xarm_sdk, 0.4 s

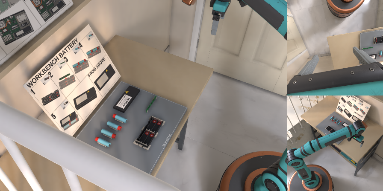R 528 -273 1143, 0 0 -100, 0 100 0, 110. Camera 351 826 1940, 28 -59 -76, -91 -42 0
arm.set_servo_cartesian([527.8, -272.6, 1143.2, 180.0, -0.1, 180.0])
arm.set_gripper_position(850)

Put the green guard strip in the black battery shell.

arm.set_servo_cartesian([531.9, -265.9, 1137.9, 179.9, -0.1, 182.0])
arm.set_gripper_position(541)
